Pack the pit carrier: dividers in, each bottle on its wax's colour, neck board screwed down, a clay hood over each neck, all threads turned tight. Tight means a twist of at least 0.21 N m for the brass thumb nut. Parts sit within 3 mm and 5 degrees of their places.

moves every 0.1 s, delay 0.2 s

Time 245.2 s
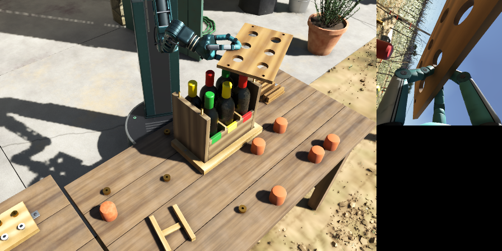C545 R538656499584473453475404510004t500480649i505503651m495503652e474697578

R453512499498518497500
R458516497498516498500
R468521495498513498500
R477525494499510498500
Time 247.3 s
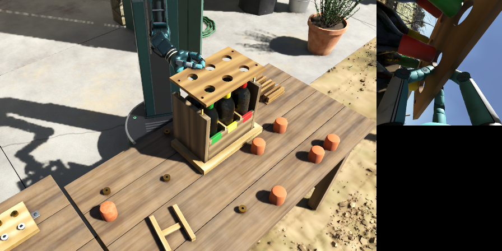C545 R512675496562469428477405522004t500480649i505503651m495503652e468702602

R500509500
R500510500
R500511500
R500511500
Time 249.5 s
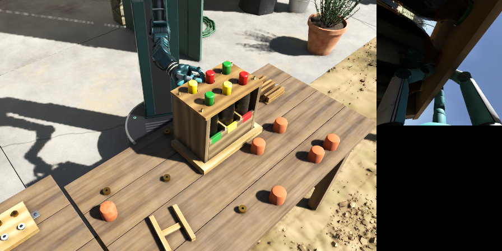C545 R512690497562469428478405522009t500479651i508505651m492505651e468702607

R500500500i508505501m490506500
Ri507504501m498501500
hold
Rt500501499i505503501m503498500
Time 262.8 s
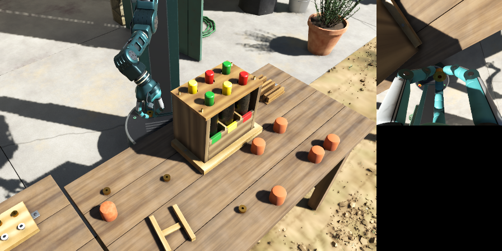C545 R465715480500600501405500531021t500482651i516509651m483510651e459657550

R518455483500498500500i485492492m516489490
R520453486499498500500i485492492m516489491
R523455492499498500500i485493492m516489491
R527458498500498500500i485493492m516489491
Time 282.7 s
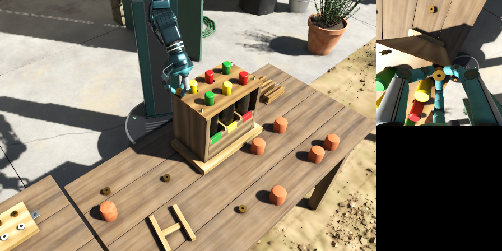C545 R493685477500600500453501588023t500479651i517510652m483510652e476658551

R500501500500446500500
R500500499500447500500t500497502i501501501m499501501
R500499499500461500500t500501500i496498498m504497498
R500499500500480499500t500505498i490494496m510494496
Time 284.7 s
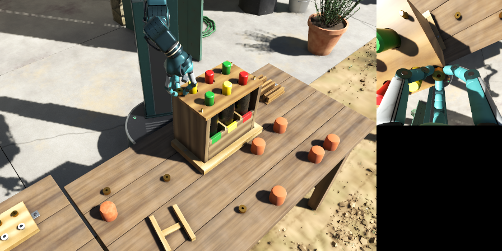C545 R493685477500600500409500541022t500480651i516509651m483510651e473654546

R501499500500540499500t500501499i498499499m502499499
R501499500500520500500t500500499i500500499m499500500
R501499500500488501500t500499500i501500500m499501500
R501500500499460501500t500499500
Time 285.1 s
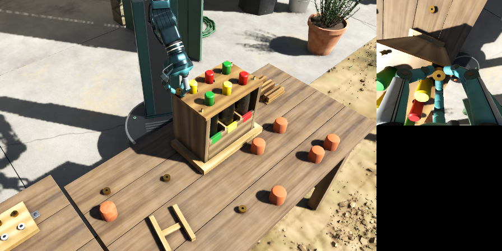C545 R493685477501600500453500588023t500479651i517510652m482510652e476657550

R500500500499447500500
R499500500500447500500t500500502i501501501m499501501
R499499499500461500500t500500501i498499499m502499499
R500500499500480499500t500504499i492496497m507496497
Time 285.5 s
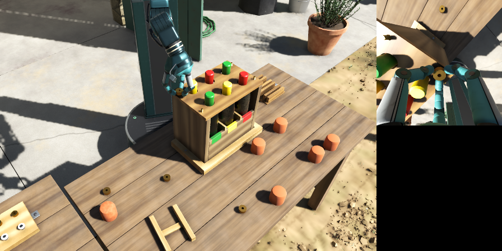C545 R493685477500600500414500550026t500478651i518511652m481511652e472653545

R500500500500512500500t500510496i486492494m514492494
R500500501500540500500t500506497i491495496m509495496
R501500501500553500500t500505498
R501500501500553499500t500503499i495497498m506496498
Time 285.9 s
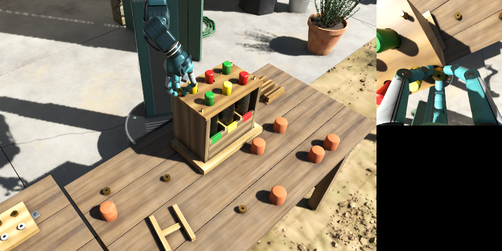C545 R493685477500600500409500542022t500480651i516509651m483510651e473654546

R501499500500540500500t500501499i498499499m502499499
R501499500500520500500t500499500i501500500m499500500
R501500500500489500500m499501500
R501500500500461500500t500498500i501501500m498501500
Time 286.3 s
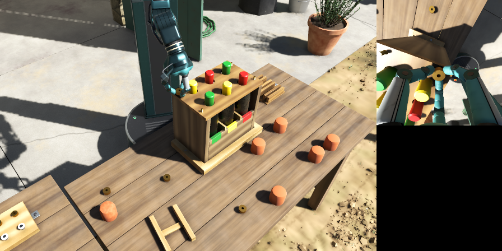C545 R493685477500600500452500588023t500479652i517510652m482510652e476657550

R500500500499447500500
R500500500499447500500t500498501m501499501
R500500499500461500500t500503499i495497498m505497498
R500499499500480500500t500507498i490494496m510494496
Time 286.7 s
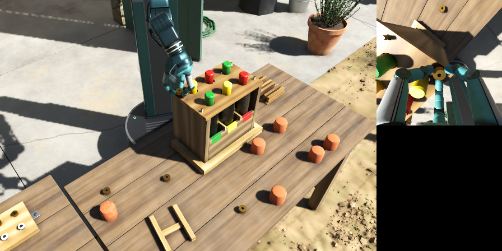C545 R493685477500600500414500550027t500477652i519511652m481511652e472653545

R500500500500512500500t500511496i486492493m513493493
R500500500500540500500t500507497i490494495m510494495
R500499501500553500500t500504498i493496496m508496496
R500499501500553500500t500503499i494497497m506496497
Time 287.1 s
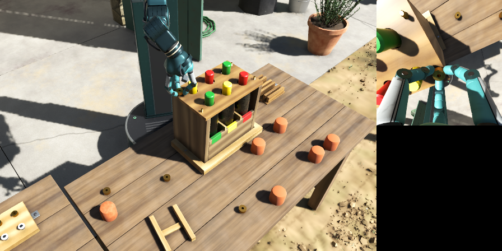C545 R493685477500600500409500542022t500481651i516509651m483510651e473654546

R501499500500540500500t500501499i498499499m502499499
R501499500499520500500t500501500i501500500m499500500
R500499500499488500500t500499500m499501500
R500500500500460500500t500499500i501500500m499501500
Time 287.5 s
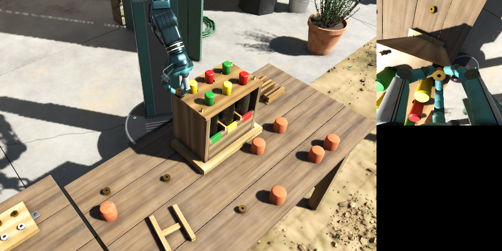C545 R493685477500600500453500588023t500480651i517510652m483510652e476658551

R500500500500447500500
R500500500500447500500t500498501i500500501m501500501
R500499499500461500500t500501500i496498499m504498499
R500499499500480499500t500506498i491495496m509495496
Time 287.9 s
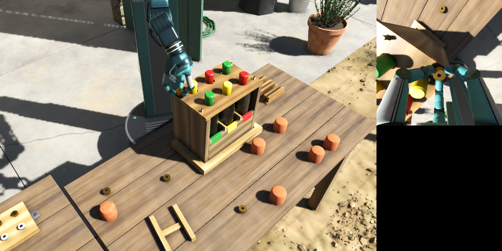C545 R493685477500600500414500550026t500479651i519511652m481511652e472653545

R500500500500512500500t500510496i486492493m513492493
R500500501500540500500
R500499501500553500500t500506498i491495496m510494496
R500499501500553500500t500503499i495497498m506497498
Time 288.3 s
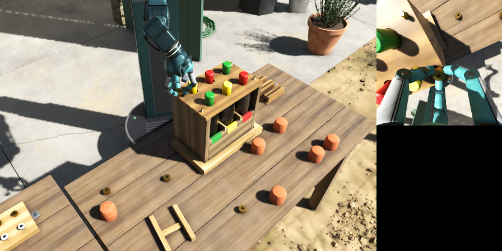C545 R493685477500600500409500542022t500481651i516509651m483510651e473654546

R500499500500540500500t500501499i498499499m502499499
R501499500499521500500t500500499i501500500m499500500
R500500500499489500500t500499500m499501500
R500500501500460500500t500499500i501500499
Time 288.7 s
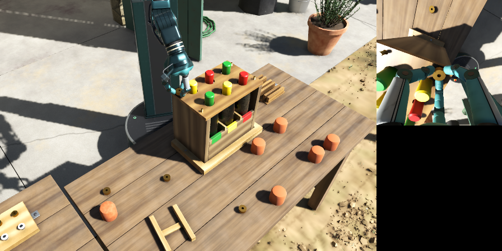C545 R493685477501600500452500588023t500480651i517510652m482510652e476657550

R500500500500447501500
R500500499500447500500t500498501i501501500
R500500499500463499500t500502500i496497499m505497498
R500499500500480499500t500506498i490494496m510494495
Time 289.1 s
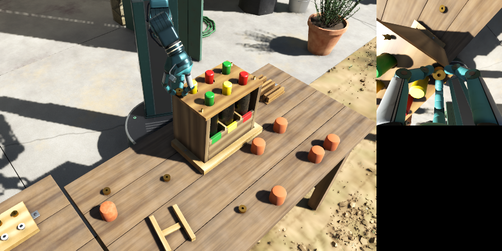C545 R493685477500600500414500550026t500479651i518511651m481511652e472653545

R500500500500492500500t500509496i487492494m513492493
R500499500m512493494
hold
hold
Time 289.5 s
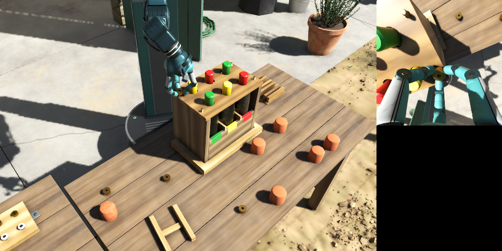C545 R493685477500600500403500525022t500480651i517510651m483510651e472650543

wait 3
R500498500
hold
hold
R500499501500521500500
R500499501500542500500
R500499501500552500500
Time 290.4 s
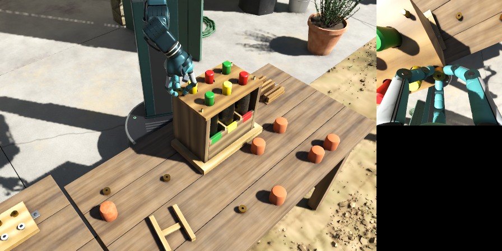C545 R493685477500600500406500535022t500481651i516509651m483510651e472652544

R500499501500551500500t500505498i491495496m509495496
R500499500499539500500t500502500i497498499m503498499
R500499500499520500500t500499500i501500500m499500500
R500499501500488500500m499501500
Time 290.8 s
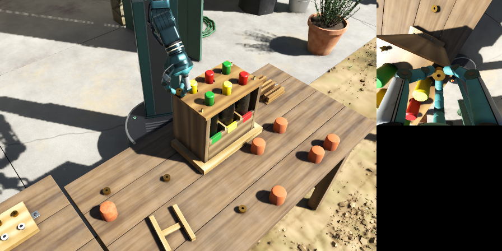C545 R493685477500600500450500587022t500480651i517510651m483510652e475657550

R500500501500460501500
R500500500500447500500i500500499
R500500500500447500500t500498501i500500501m499501501
R500499499500460499500t500501500i497498499m504498499
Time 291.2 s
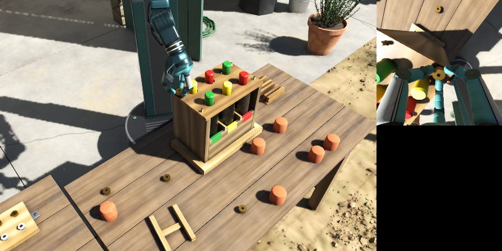C545 R493685477500600500419500559025t500479651i518510651m481511652e473655547

R500500500500480499500t500505498i491495497m509495496
R500500500500512500500t500510496i487493493m513492493
R500500500501540500500t500507497i491495495m510494495
R501500501501554500500t500504499i493496497m507496497
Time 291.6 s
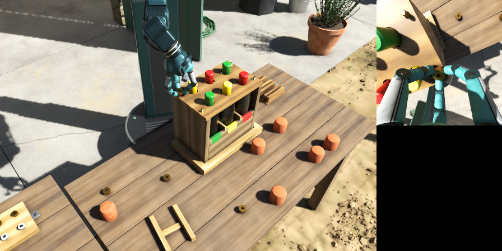C545 R493685477500600500406500534022t500480651i516509651m483510651e472652544

R501499501500553500500t500503499i495497498m505497498
R501499500499539500500t500501499i498499499m502499499
R501499500499520500500t500500499i500500499m499500500
R500500500500488501500t500499500i501500500
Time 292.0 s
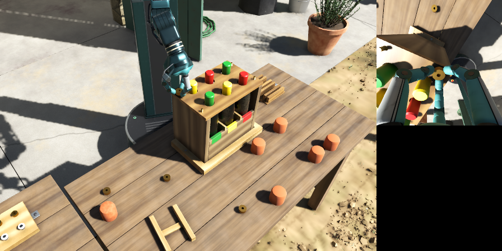C545 R493685477501600500450500586023t500480651i517510651m483510652e475657550

R500500500500460501500
R500500500500447500500
R500500500500447499500t500497501i500500501m499501501
R499499499500460499500t500501500i497498499m503498499
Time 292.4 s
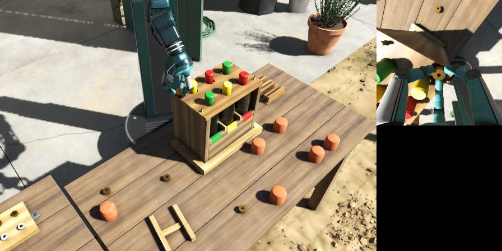C545 R493685477500600500419500559026t500478651i518510652m482510652e473655547

R500499499500480500500t500505498i492495496m509495496
R500500500500512500500t500510496i487493493m513492493
R501500501500540500500t500507497i491495495m510494495
R501499501500554500500t500504499i493496497m508496497
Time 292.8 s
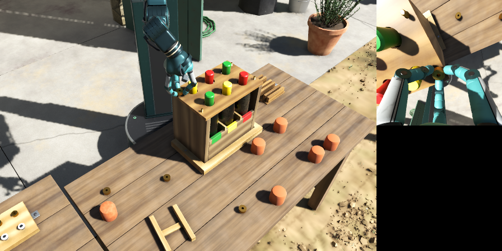C545 R493685477500600500406500534022t500479651i516509651m483510651e472652544

R501499500500553500500t500503499i495497498m506497498
R501499500500540500500t500501499i498499499m502499499
R501499500499520500500t500500499i500500499m500500499
R501500500499488500500t500499500i500500499m499500500
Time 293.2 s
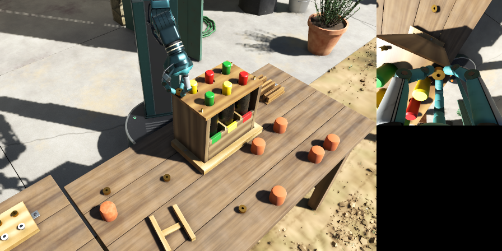C545 R493685477500600501450500586023t500479651i517510651m483510652e475657550

R500500500500461500500
R499500500500447500500i499499500
R500500499500447500500t500497502i503502502m498501501
R500500499499461500500t500501500i498499500m504498499
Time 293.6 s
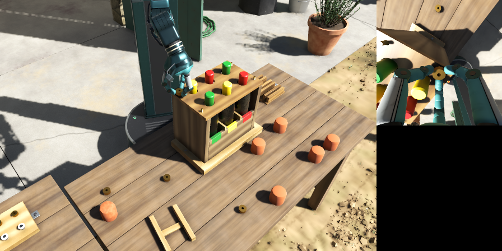C545 R493685477500600500419500558025t500478651i518510651m482510652e473655547

R500499499500480500500t500505498i492496497m509495496
R500500500500512500500t500511496i487492494m514492494
R500499500500540500500m512493494
R500499501500554500500t500505498i491495496m511494495
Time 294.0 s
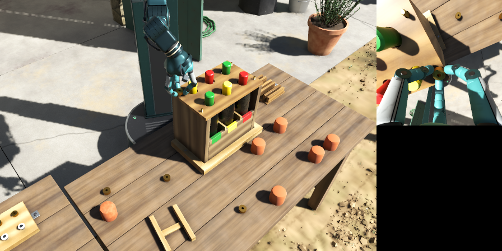C545 R493685477500600500406500534022t500480651i517510651m483510652e472652544

R500499500500553499500i493496497m508495496
R501499500499539500500t500502499i498499499m503498499
R501499500499520500500t500499500i501500500m499500500
R500499500500488500500m499501500
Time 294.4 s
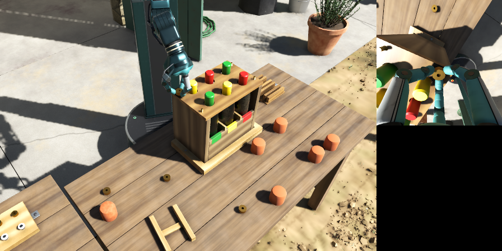C545 R493685477500600500450500586023t500480651i517510652m483510652e475657550

R500500500500460500500t500499500
R500500500500447501500
R500500500500447500500t500497502i500500501m499500501
R500500499500461499500t500501500i496498499m505497498
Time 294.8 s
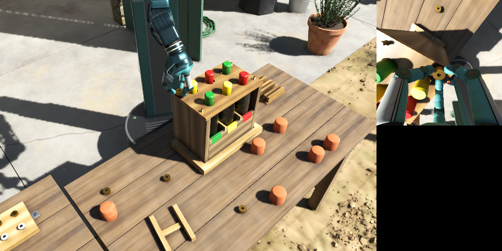C545 R493685477500600500419500558026t500478651i518510652m482511652e473655547

R500500499500480499500t500506498i491495496m510494496
R500500500500512500500t500510496i487492493m514492493
R500499500500540500500t500506497i490494495m510494495
R500499500500554500500
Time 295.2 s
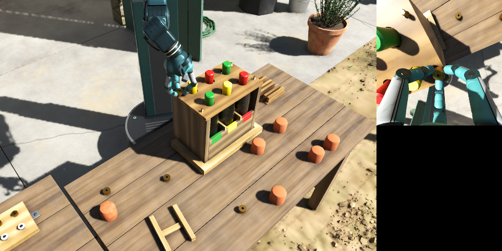C545 R493685477500600500406500534022t500480651i517510651m484509652e472652544

R501499500500553500500t500504498i493496496m508496496
R501499500500539500500t500502500i498499499m503498499
R501499500499520500500t500499500i501500500m499500500
R500499500500488500500i501500500m499501500
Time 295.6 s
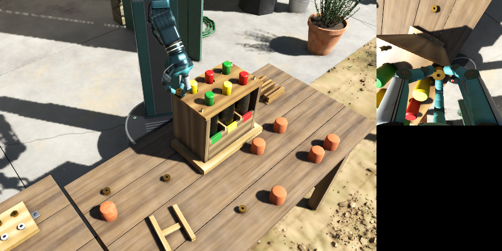C545 R493685477500600500450500586023t500479651i517510652m484509652e475657550

R500500500500460500500t500499500
R500500500500447500500t500499500
R500500500500447500500t500497501i499500500m499500500
R500499499500460500500t500501500i496498499m505497498
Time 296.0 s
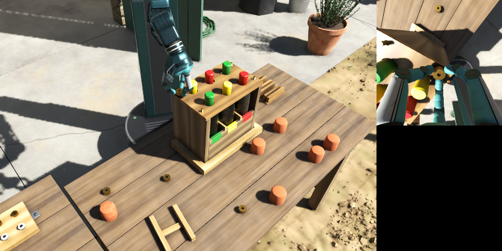C545 R493685477500600500419500559026t500478651i518511652m482510652e473655547

R500500499500480499500t500506498i491495496m510494496
R500500500500512500500t500510496i487493493m514492493
R500500500500540500500i488493494
R500500500500553500500m512493494
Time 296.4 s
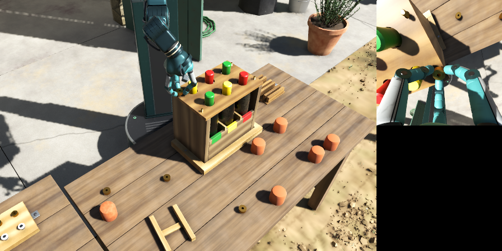C545 R493685477500600500406500534022t500480651i517510651m484509651e472652544

R501499500500553500500t500505498i492495496m509495496
R501499500499540500500t500502500i497498499m503498499
R501499500499520500500t500499500i501500500m499500500
R500500500500488500500
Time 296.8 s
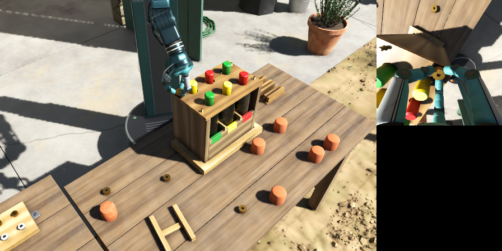C545 R493685477500600500450500587022t500480651i517510651m484510652e476657550

R500500500500460500500
R500500500500447500500
R500500499500447500500t500499501
R500500499500462500500t500503500i495497498m506496498
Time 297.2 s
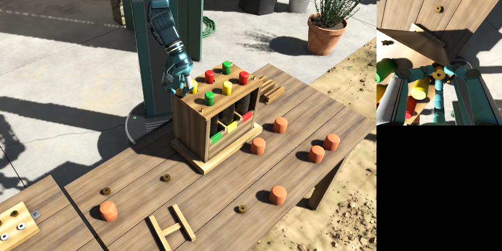C545 R493685477500600500419500559025t500478651i518510651m482510652e473655547

R500500500500480499500t500507498i489494496m512493495
R500500500500492499500t500508496i488493494m513492493
Rt500505497i490494495m510494495
Rt500505498i491495496
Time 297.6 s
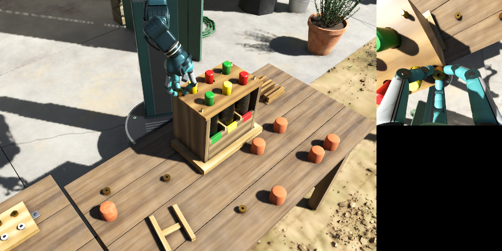C545 R493685477501600500403501525022t500480651i517510651m484509652e471651543

hold
R501499500500504500500i490494495
R500500500500521500500m510494495
R500500500501540500500t500506497i489494494m511493494
R501500500500551500500t500507497
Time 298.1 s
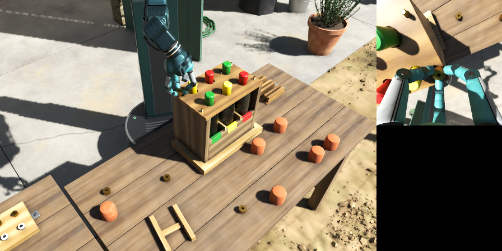C545 R493685477500600500405500530022t500480651i517510651m484509651e472652545

R501500500500551500500t500505498i492495496m509495496
R501500500500539500500t500501500i497498499m503498499
R501500499500520500500t500499500i501500500m499500500
R500500500500488500500t500498500m499501500
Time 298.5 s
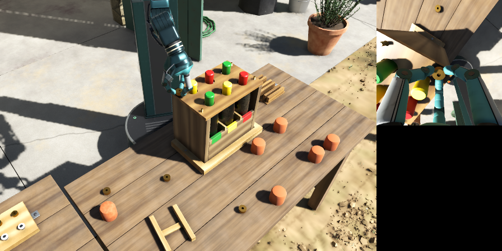C545 R493685477501600500446500584022t500480651i517510651m484509652e475657550

R500501500500460501500i501500500
R500501499500446501500
R500500499500446500500t500498501i500500501m499501501
R499499500500460499500t500501500i497498499m504498499
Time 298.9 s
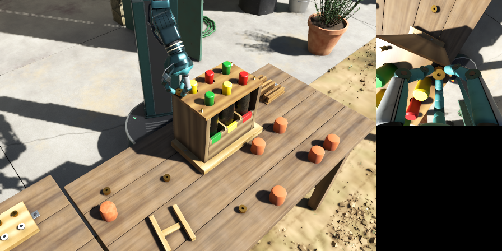C545 R493685477499600500425500567026t500478651i518510651m482510652e473655547

R500499500500480499500t500505498i492495496m510494495
R500500500500512499500t500510496i488493494m514492493
R500500500500540500500
R501499501500554500500
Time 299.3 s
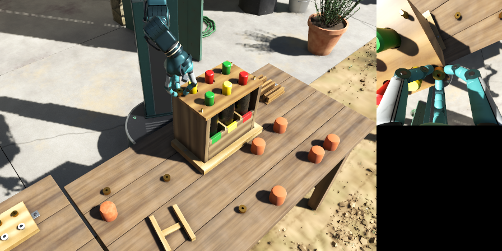C545 R493685477500600500404500527023t500479651i517510651m483510652e472652544

R501499500500553500500t500505498i492496496m509495495
R501499500500539499500t500502500i497498499m503498499
R501499500499520500500t500499500i501500500m499500500
R501499500500488500500m499501500
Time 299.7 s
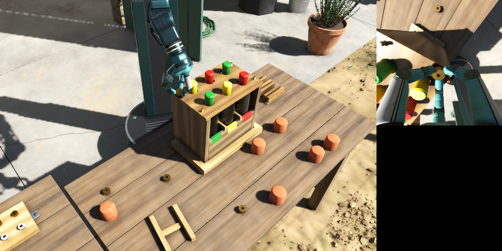C545 R493685477500600500446500584022t500480651i516509651m484510651e475658550

R500500500500460501500
R500500499500447500500
R500500499500447500500t500497502i502501501m499501501
R499500500500461500500t500501500i497498499m504497498
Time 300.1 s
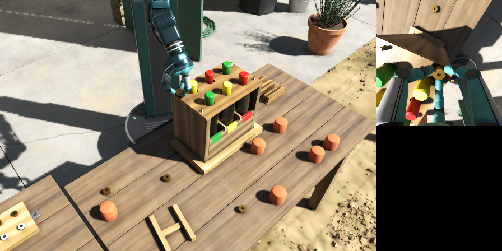C545 R493685477500600500425500566025t500478651i518510651m482510652e473655547

R500500500500480499500t500505498i491495496m510494495
R500500500500512500500t500510496i487492494m514492493
R500499500500540500500t500506498i490494496m510494496
R501499500500553500500t500506498i491495496m511494495
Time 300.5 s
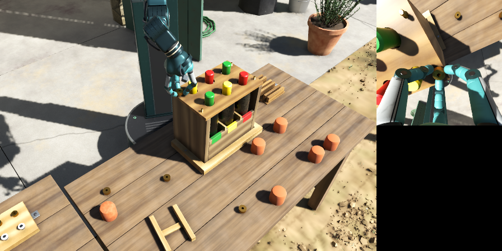C545 R493685477500600500404500528023t500479651i517510651m483510651e472652544

R501499500500553500500t500505498i493496496m508495496
R501499500499540500500t500502499i497498498m503498498
R501499499499520500500t500499500i500500499m499500500
R500500499500488500500i501500500
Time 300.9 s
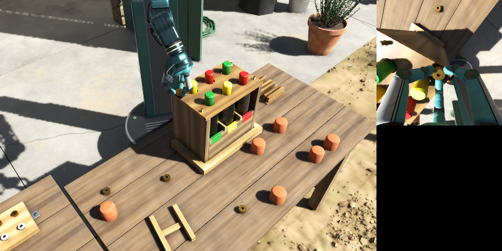C545 R493685477500600500446500584022t500480651i517510651m484509651e476658550

R500500500500460500500
R500500500500447500500
R500500499500447500500t500499501
R499500499500460500500t500503499i495497498m506497498
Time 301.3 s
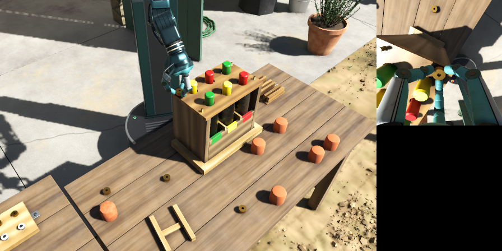C545 R493685477500600500425500566025t500478651i518511651m482510652e473655547

R500500500500480499500t500507498i490494496m511493495
R500500500500512499500t500509496i488493494m513492493
R500499500500539500500t500504499i493496497m508496497
R501499500501553500500m508496496
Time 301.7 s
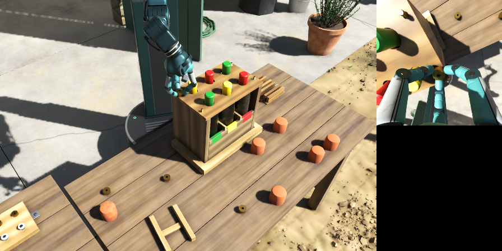C545 R493685477500600500404500528022t500480651i517510651m483510651e472652544

R501499500500553500500i495497498m506496497
R501500500499540500500t500501499i498499499m502499499
R501500500499520500500t500500499i500500499m499500500
R500500500500488500500t500499500i501500500
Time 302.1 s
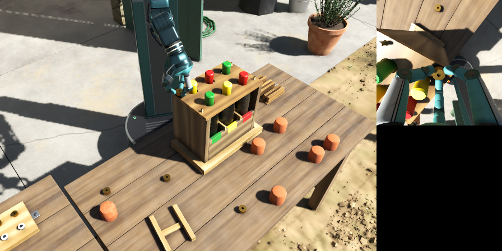C545 R493685477500600500446500584023t500480651i517510651m483510652e475658551

R500500500500460501500t500499500
R500500499500447500500
R500500499500447500500t500498501i502501501m499501501
R499499500500460500500t500502500i497498499m504497499
